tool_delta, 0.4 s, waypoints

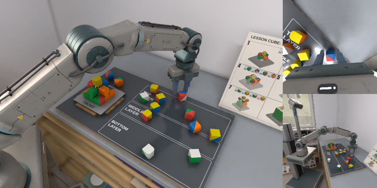R 164 529 642, 1 100 0, 94 -1 33, 39. Camera 1351, 0 65 76, 100 -1 0

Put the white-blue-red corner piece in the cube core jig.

R500500495500500500461
